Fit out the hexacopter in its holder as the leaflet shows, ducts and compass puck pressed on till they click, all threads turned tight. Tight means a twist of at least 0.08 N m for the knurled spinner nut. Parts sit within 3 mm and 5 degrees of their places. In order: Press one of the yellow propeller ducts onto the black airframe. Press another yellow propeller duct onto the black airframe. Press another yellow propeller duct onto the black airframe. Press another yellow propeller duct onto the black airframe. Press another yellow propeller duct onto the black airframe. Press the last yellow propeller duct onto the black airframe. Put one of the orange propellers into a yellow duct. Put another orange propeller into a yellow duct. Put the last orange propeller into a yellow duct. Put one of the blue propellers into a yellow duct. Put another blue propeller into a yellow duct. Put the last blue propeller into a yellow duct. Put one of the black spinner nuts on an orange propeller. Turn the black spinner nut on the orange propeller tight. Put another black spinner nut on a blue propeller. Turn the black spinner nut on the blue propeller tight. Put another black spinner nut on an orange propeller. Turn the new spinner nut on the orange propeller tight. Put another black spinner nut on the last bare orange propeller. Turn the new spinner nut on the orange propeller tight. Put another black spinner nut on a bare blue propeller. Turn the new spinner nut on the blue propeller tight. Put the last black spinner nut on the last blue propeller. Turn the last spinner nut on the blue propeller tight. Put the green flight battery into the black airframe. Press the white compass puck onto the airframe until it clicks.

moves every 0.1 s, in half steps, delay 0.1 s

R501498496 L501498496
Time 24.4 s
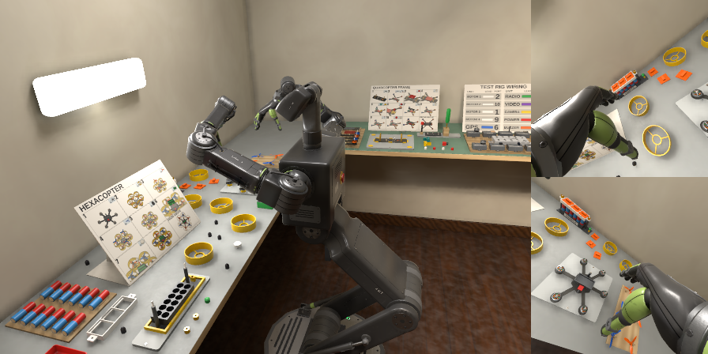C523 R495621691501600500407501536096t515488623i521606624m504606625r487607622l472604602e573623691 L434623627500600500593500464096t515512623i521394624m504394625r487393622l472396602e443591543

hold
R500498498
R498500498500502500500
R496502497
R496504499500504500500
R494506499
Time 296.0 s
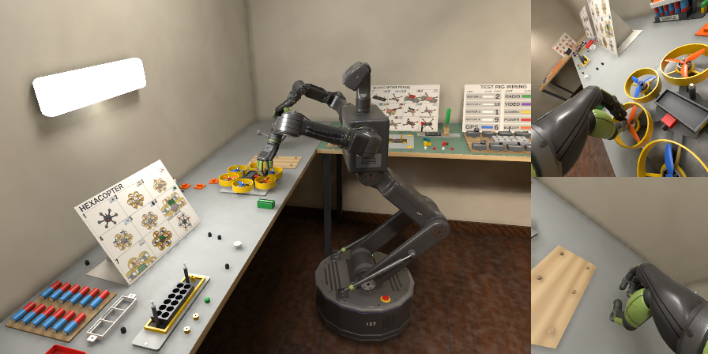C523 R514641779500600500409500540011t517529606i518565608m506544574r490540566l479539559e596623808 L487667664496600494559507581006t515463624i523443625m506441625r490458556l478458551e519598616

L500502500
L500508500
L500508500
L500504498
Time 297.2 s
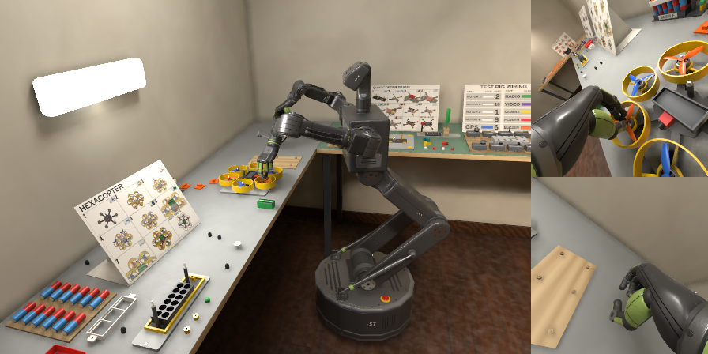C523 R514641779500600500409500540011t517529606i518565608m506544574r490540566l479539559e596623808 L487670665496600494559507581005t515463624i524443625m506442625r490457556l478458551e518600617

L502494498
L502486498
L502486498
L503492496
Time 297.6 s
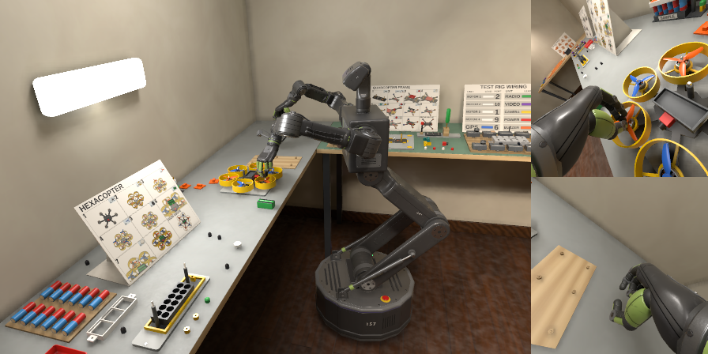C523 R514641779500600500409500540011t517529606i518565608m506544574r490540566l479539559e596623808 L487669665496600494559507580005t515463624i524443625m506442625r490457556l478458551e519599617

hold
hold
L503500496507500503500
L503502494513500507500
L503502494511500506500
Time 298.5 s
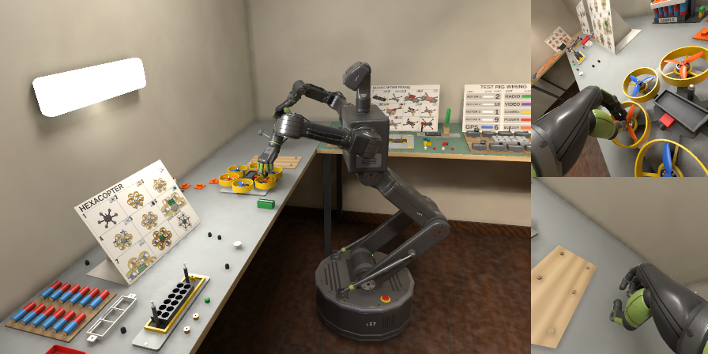C523 R514641779500600500409500540011t517529606i518565608m506544574r490540566l479539559e596623808 L487670664493600501559503581005t515463624i524443625m506442625r490457556l478458551e519600613

L502506498
hold
L500500498
hold
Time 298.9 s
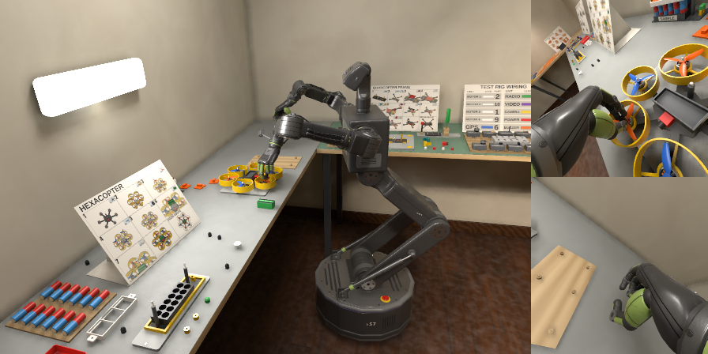C523 R514641779500600500409500541011t517529606i518565608m506544574r490540566l479539559e596623808 L487671664493600501559503581005t515463624i524443625m506442625r490457556l478458551e519600613

hold
Lt501492497m500504498
L500498498496526499500t501493498i499502500l500500501
L500498498491572496500t501492497
L500498498489602496500t501493498
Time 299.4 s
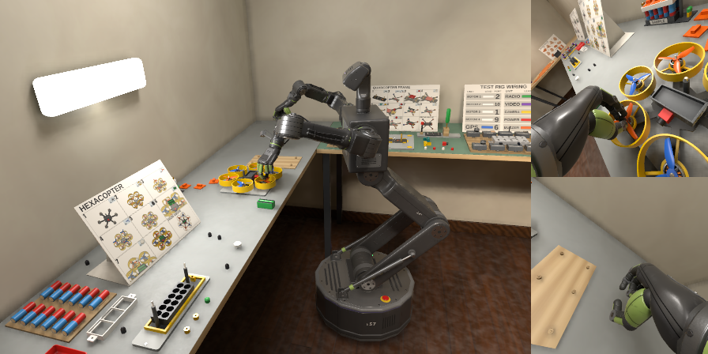C523 R514641780500600500409500540011t517529606i518565608m506544574r490540566l479539559e596623808 L487671664494600500571505570006t515463624i524443625m506442625r490457556l478458551e519600612

L501500496494612499500t501494498m500503499r500500501
L501500494500616500500t501492498m500504499e535500389
L501500494500616500500t501491497i500503499
L501500496500604500500t501489497r500500499
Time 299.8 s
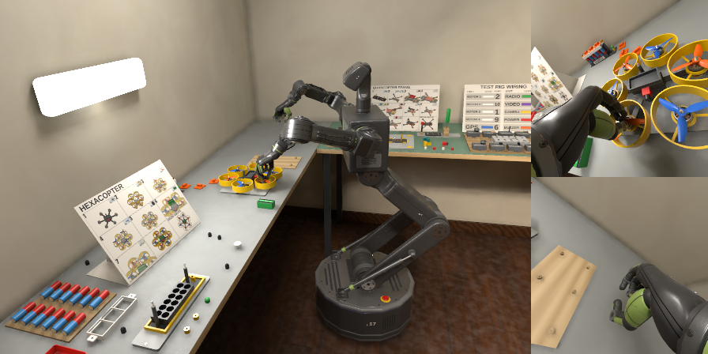C523 R514641779500600500409500540011t517529606i518565608m506544574r490540566l479539559e596623808 L487671664494600500600506493006t516463624i524443625m506443625r490457557l478458552e524598592

L501500496502584500500m500504498e533510435
L500500498502572498500t500490497l501500499e525494462
L500498498502562498500
L498498500502538500500
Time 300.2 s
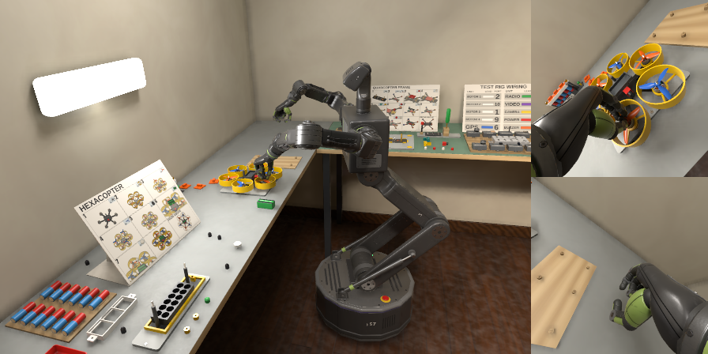C523 R514641779500600500409500540011t517529606i518565608m506544574r490540566l479539559e596623808 L487671663496600504573506432005t516462624i524443625m506442625r490457556l478458551e532599577

hold
L500498500
hold
Lt500493498m500503499
Lt500498500i500501500m500501500
Lt500501500i500499500m500499500
Lt500503500i500496500m500497500
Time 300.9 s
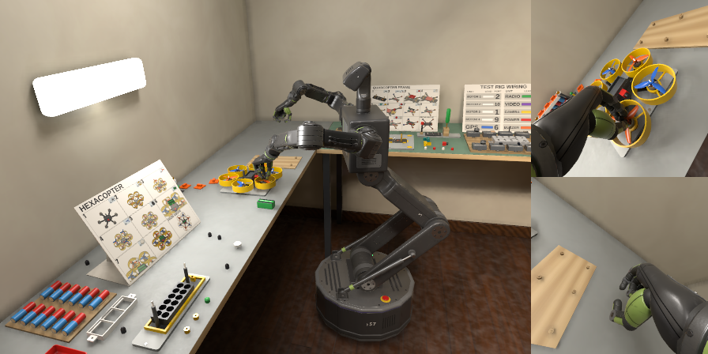C523 R514641779500600500409500540011t517529606i518565608m506544574r490540566l479539559e596623808 L487671663496600505569506428006t516464625i524443625m506442625r490457556l478458551e533599576

Lt500503500i500495500m500495500
hold
Lm500499500
Lt500502499r500502503l500501503
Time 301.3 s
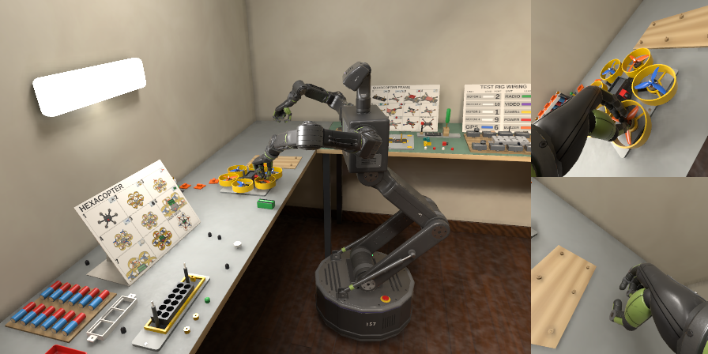C523 R514641779500600500409500541011t517529606i518565608m506544574r490540566l479539559e596623808 L487671664496600505569506428014t516467625i524438625m506438625r490457556l478458551e533599576

L504498499r500503504
L509498508t500501500i499500500r500502506l501502506
L509496518500500502500l500501504
L499496516m500499500l500500503
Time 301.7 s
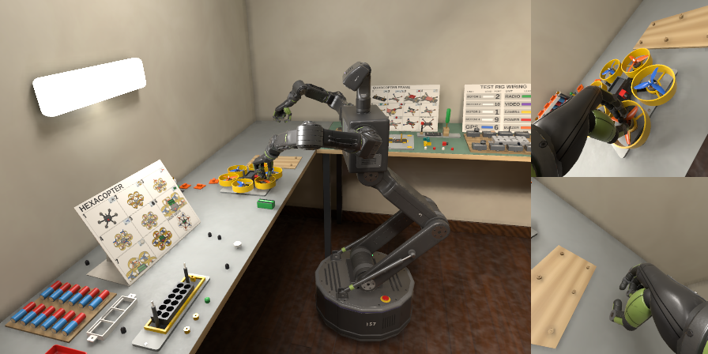C523 R514641779500600500409500540011t517529606i518565608m506544574r490540566l479539559e596623808 L488671664496600505569506428016t515469624i524438625m506438625r490460560l479460554e532599577

L486496508r500500502l500500502
L485498495r500500502
L486498487t498498499r500500502
L485498483r500500502l500500501e505496497
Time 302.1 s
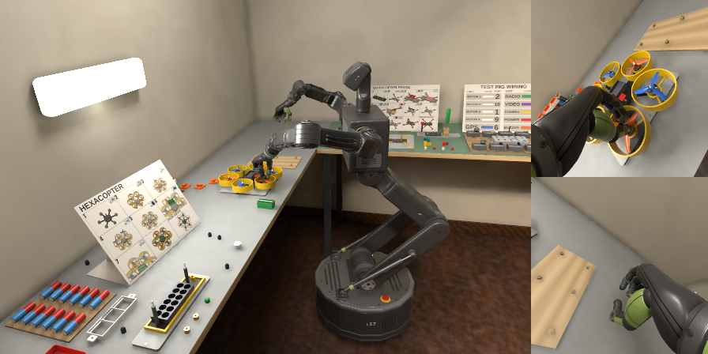C523 R514641780500600500409500540011t517529606i518565608m506544574r490540566l479539559e596623808 L486670667495600504569506428019t518472625i523438625m506438625r490460564l478460558e531599579

L483500483t494495498
L486500475t493493498l500501501
L494500468t493491498
L506500469
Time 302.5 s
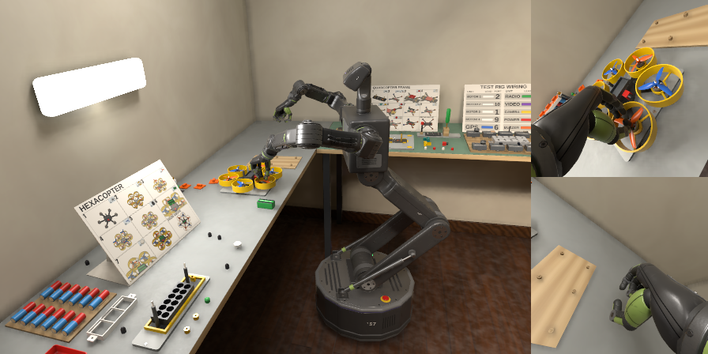C523 R515641779500600500409500540011t517529606i518565608m506544574r490540566l479539559e596623808 L484671663495600504569506428019t515471625i523438625m506438625r490460566l478461559e532599577

L517500475t501500500
L520498492t502502501l501500500
L517498507t502502501
L520498514
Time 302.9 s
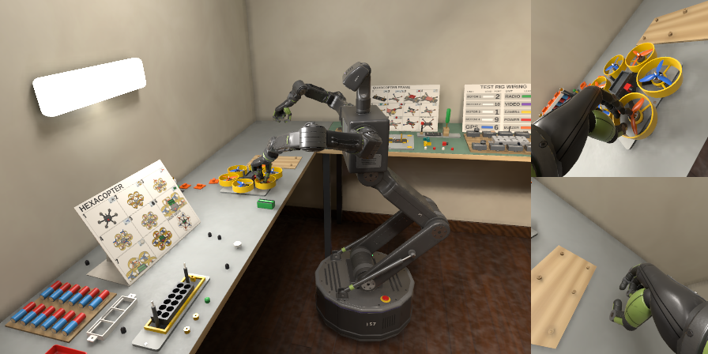C523 R514641779500600500409500540011t517529606i518565608m506544574r490540566l479539559e596623808 L486671659495600504569507428015t514467624i523436626m506438625r490460566l478461560e535600573

L524498515i501504499
L524498515
L520498514i500508498
L522500514m500502500
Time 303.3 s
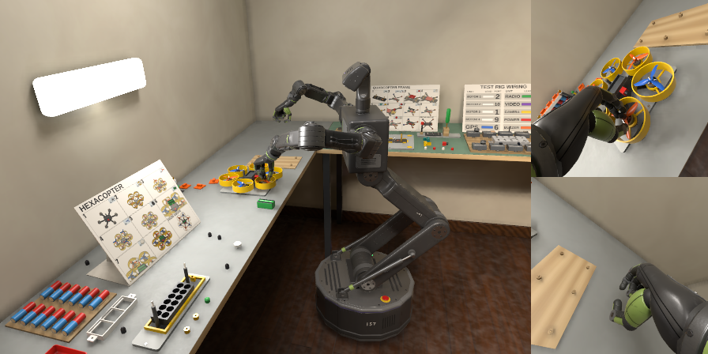C523 R514641780500600500409500541011t517529606i518565608m506544574r490540566l479539559e596623808 L489671662495600504569507428018t514468625i525435626m506436625r490460566l479461560e534599574

L522500514i499502500
L507498516i500498500m500507498
L487498516m500508498
L473498511i500498500m500505498e488492522
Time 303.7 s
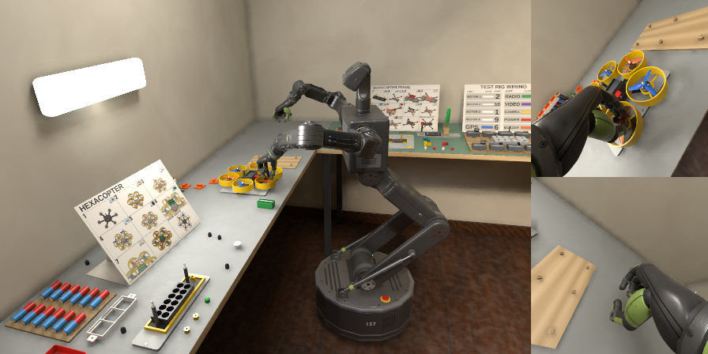C523 R514641779500600500409500541011t517529606i518565608m506544574r490540566l479539559e596623808 L491671665495600504569506428015t514468625i524440625m506436626r490460566l479461560e533599576

L471498505m500499500
L479496494
L486498485
L485498483
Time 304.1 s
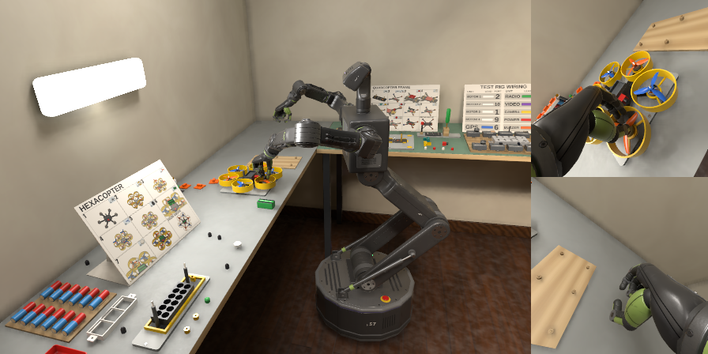C523 R514641780500600500409500540011t517529606i518565608m506544574r490540566l479539559e596623808 L486671667496600504569506428018t518471625i524438625m506439625r490460566l479461560e531598579

L481498482t494496498
L484498475t492494498
L494500468t492491497
L508500469t498495499
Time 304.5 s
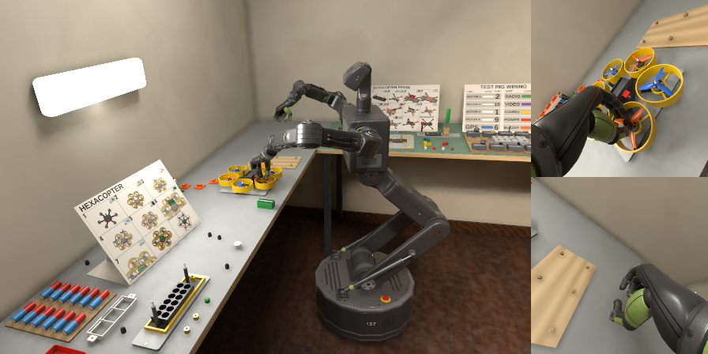C523 R515641779500600500409500540011t517529606i518565608m506544574r490540566l479539559e596623808 L484670663495600504569506428018t515471625i524438625m506438625r490460566l479461560e532599577

L517500475t501500500
L520498492t502502501
L519498508
L520498514i500502500
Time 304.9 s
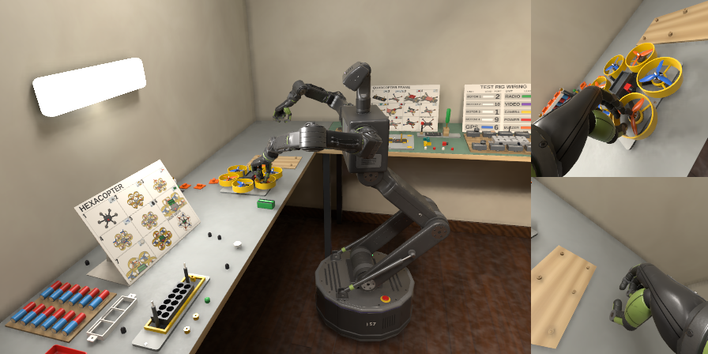C523 R514641779500600500409500540011t517529606i518565608m506544574r490540566l479539559e596623808 L485671659495600504569507428015t514467624i524436625m506438625r490460566l479461560e535600573

L524498515
L524498515i500506499
L520498514i499508498
L522500514
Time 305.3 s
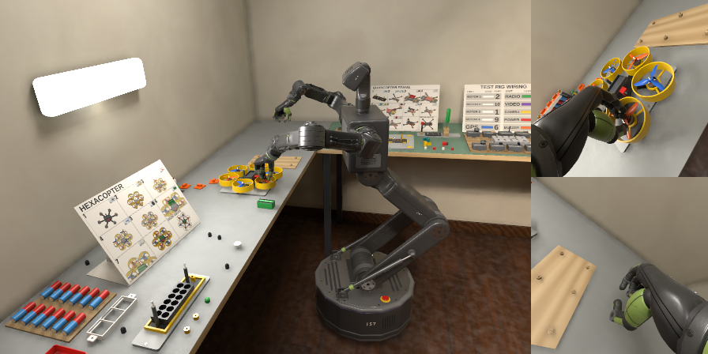C523 R514641780500600500409500541011t517529606i518565608m506544574r490540566l479539559e596623808 L489671662495600504569507428018t514469624i524435626m506437626r490460566l479461560e534599574

L522500514
L507498516i500499500m500507498
L489498516i500498501m500507498
L475496512m500505498e488492522
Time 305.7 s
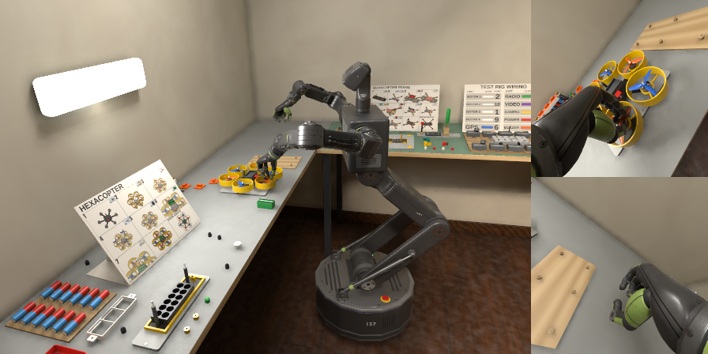C523 R514641779500600500409500541011t517529606i518565608m506544574r490540566l479539559e596623808 L491671665495600504569506428016t514469624i523440625m506436626r490460566l479461560e533599576

L471496505m501500500
L477496494m500498501
L486498485m500498501
L485498483t497496499
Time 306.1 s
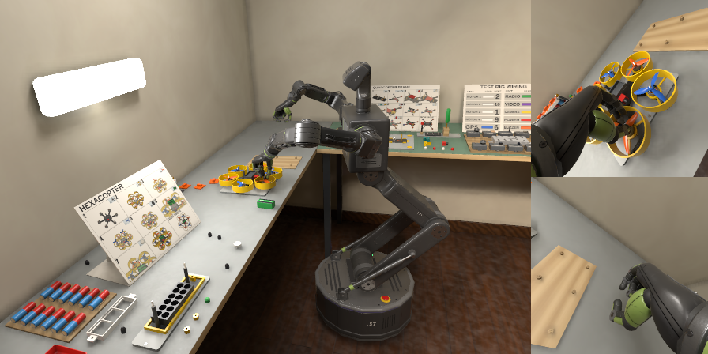C523 R514641780500600500409500540011t517529606i518565608m506544574r490540566l479539559e596623808 L486670667496600504569506428018t518472625i523438626m507439625r490460566l479461560e531598579

L481500482t495495499
L484500475t492494499
L494500468t491491498
L508500469t497494499
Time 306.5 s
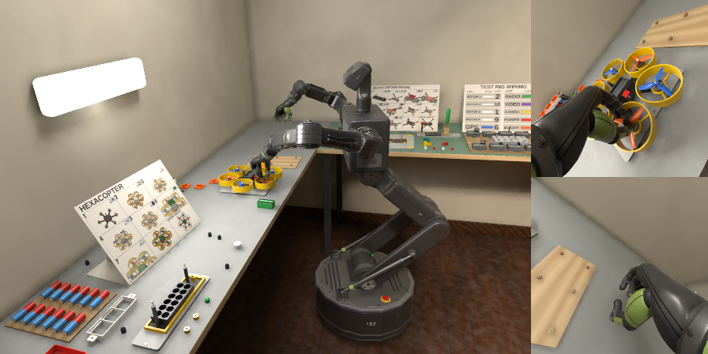C523 R515641779500600500409500540011t517529606i518565608m506544574r490540566l479539559e596623808 L484670663495600504569506428018t516472625i523438626m506438625r490460566l479461560e532599577

L517498475t501500500
L518498491t502502501
L517498507
L520500514t501501500
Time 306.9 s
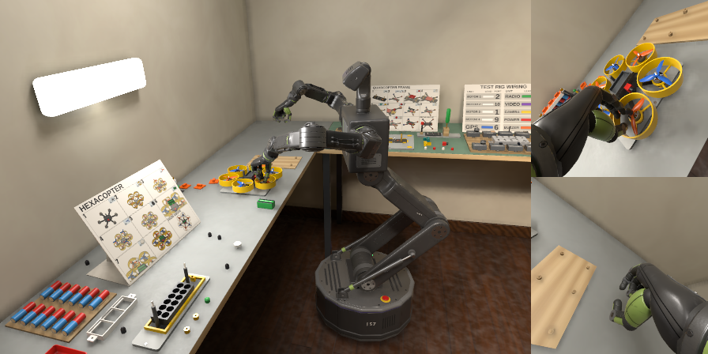C523 R514641779500600500409500540011t517529606i518565608m506544574r490540566l479539559e596623808 L485671659495600504569507428015t514467624i523437626m506438625r490460566l479461560e535600573

L526500515i501502499
L525498517i501505499
L521498516i500507498
L522498514i500506498e496492511
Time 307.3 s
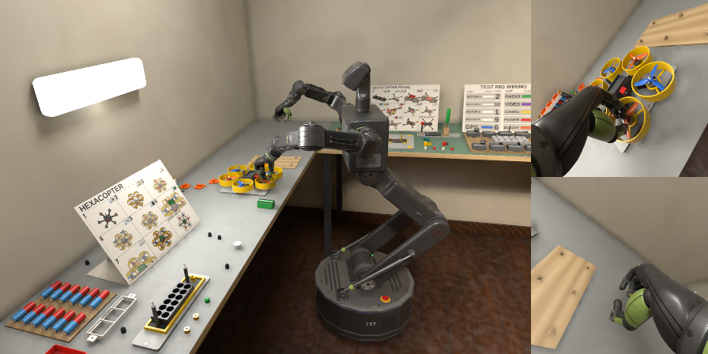C523 R514641780500600500409500541011t517529606i518565608m506544574r490540566l479539559e596623808 L489671662495600504569507428017t515468624i524435626m506437626r490460566l479461560e534599574

L522500512i500502499
L506500509i500499500m500506497
L487498506i500498501m500507497
L477498494m500506498
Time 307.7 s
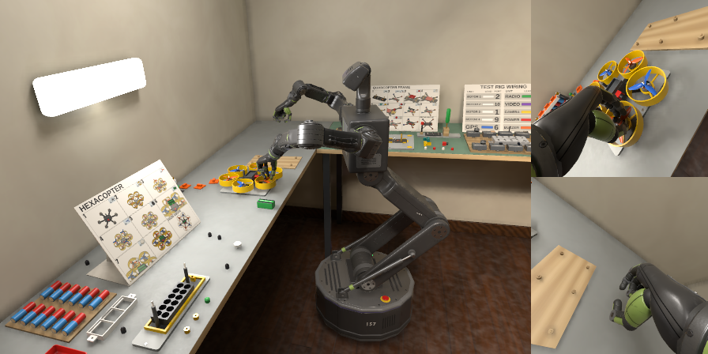C523 R514641780500600500409500541011t517529606i518565608m506544574r490540566l479539559e596623808 L491671665495600504569507428016t515468624i524440624m507435626r490460566l479461560e533598576

L481498484
L488498486
Lm500499500
Lm500497501
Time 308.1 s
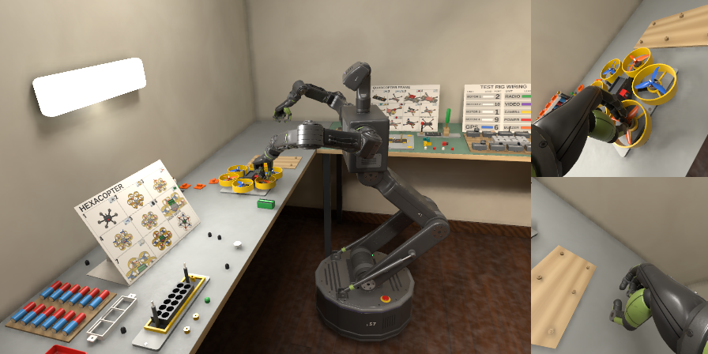C523 R514641779500600500409500540011t517529606i518565608m506544574r490540566l479539559e596623808 L487671663495600504569506428014t515468624i524438625m507441624r490460566l479461560e533599576

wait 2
L502498498
hold
L502500498
hold
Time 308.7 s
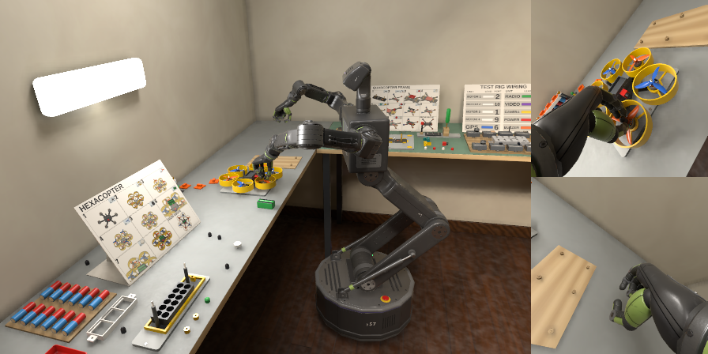C523 R514641779500600500409500540011t517529606i518565608m506544574r490540566l479539559e596623808 L487671663495600504569506428015t515468624i524438625m507438625r490460566l479461560e533599576

L502498498
hold
hold
L508498510
L512500521
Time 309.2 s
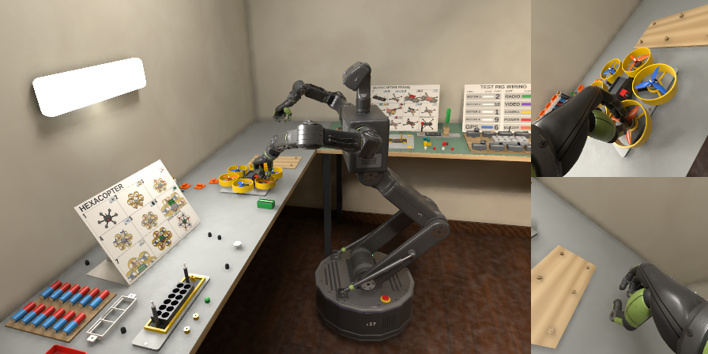C523 R514641779500600500409500540011t517529606i518565608m506544574r490540566l479539559e596623808 L487671663495600504569506428015t515468624i524438625m507438625r490460566l479461560e533599576

L501500518
L486498508
L485496495
L488496486
